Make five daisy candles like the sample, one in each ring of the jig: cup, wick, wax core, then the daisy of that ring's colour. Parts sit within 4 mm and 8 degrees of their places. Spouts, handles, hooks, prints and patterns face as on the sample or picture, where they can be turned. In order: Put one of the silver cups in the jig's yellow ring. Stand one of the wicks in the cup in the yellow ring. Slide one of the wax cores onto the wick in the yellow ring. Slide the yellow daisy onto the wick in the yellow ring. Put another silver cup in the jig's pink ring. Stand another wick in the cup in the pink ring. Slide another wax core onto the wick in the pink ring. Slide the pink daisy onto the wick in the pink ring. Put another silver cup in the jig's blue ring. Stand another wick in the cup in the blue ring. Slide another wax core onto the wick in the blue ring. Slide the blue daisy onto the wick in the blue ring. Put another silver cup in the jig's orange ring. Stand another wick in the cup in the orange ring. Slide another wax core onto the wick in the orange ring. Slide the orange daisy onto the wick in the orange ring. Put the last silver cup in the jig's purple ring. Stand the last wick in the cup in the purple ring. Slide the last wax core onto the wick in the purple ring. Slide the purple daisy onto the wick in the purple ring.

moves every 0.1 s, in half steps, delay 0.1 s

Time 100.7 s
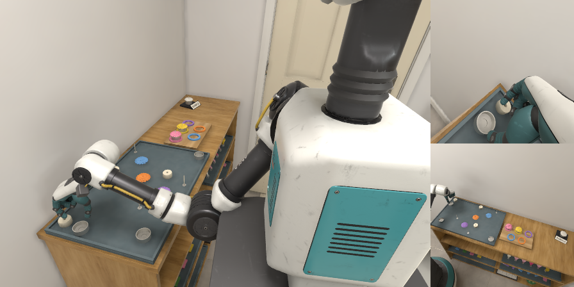C532 R406645376498600500401498490031t515515625i515579626m506543574r490540566l478539560e502621359

R503552499499500502500
R501538498
R501522498
R501508498
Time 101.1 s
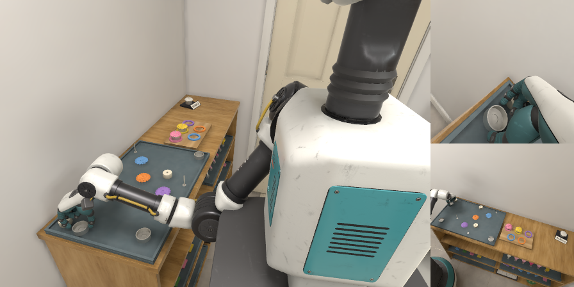C532 R406654376498600500401498490031t515515625i515579626m506543574r490540566l478539560e505623360

hold
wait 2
Rt500506500i500494500
hold
Ri500494500
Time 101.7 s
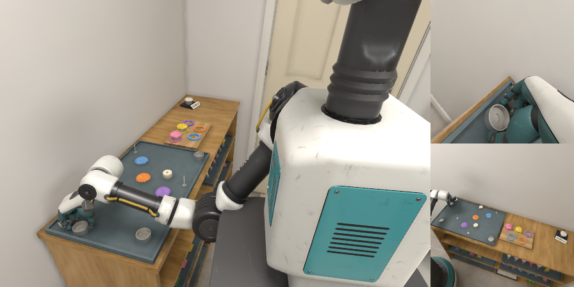C532 R406656376498600500401498490030t515516625i515578626m506543574r490540566l478539560e506623360

Rt500501500i500498500
Rt500503499i500495499m500500499r500500499l501500499
Rm500500498r500501498l501500498
Rt500504499i500495499m500500497
Rr500501498l500500498
hold
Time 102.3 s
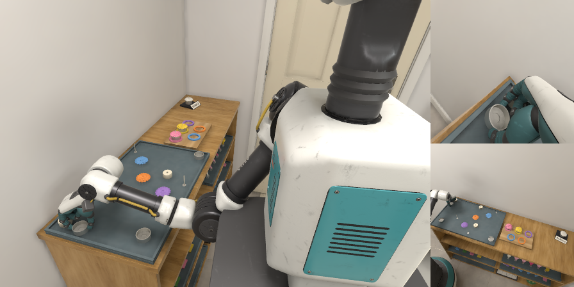C532 R406656376498600500401498490024t515519624i515573626m506544572r490541564l479539558e506623360

Rm500500499
hold
R503494499
R504480500
R507466508500504500500
R517450533500510500500
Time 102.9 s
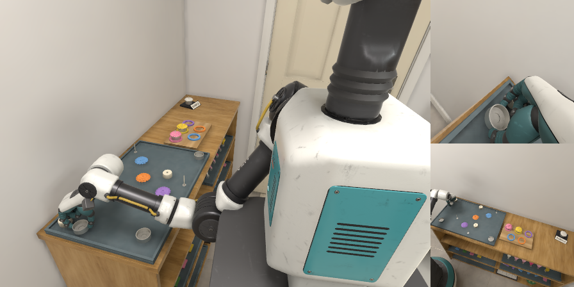C532 R406654376498600500401498490024t515519624i515573625m506544570r490541563l479539557e506623360

R532444561500518500500
R544446581500522500500
R551454590500526500500
R553470596500528500500
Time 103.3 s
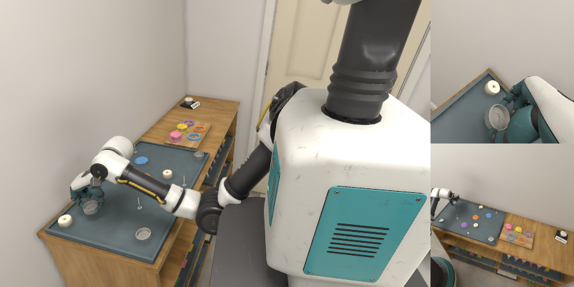C532 R412644389497600500400497503024t515519624i515573625m506544570r490541563l479539557e508624367

R553484599501528498500
R555494599501528498500
R555494599500530500500
R553496599500530500500
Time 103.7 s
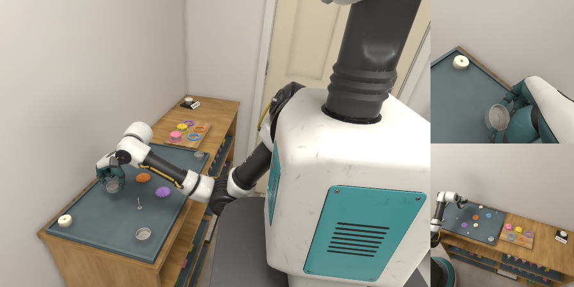C532 R423641410498600500403498523024t515519624i515573625m506544570r490541563l479539557e516627383

R553496599500528500500
R554496601501528498500
R555496599503528499500
R554496601502530501500
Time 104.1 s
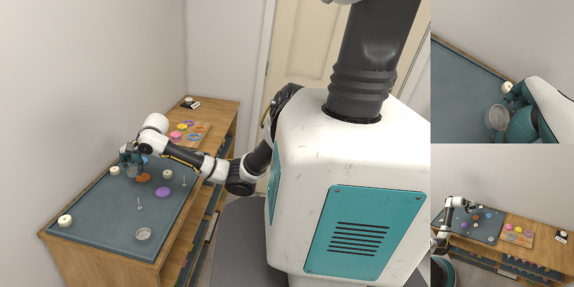C532 R433641431498600501409498542024t515519624i515573625m506544570r490541563l479539557e528624402

R553496599500530500500
R553496599500530500500
R553498599500528500500
R554498601502528501500
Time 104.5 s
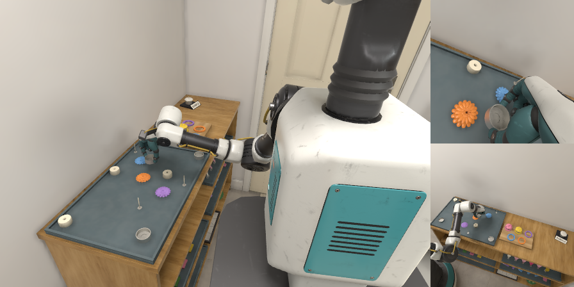C532 R444641451498600501420498560024t515519624i515573625m506544570r490541563l479539557e540615421

R553496599503528499500
R553496599501530498500
R554496601500530500500
R552496600500528500500
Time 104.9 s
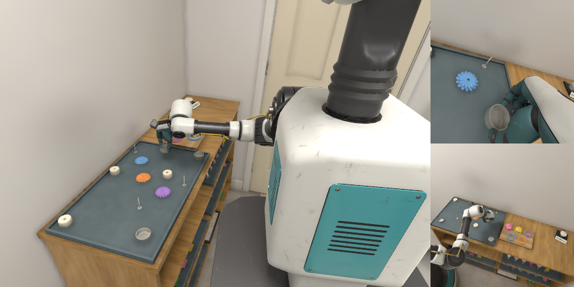C532 R453641470499600502432498573024t515519624i515573625m506544570r490541563l479539557e551600435

R554496601502528501500
R553496599500530500500
R553498599500530500500
R553506596500528500500t499504500r500500499l500501499
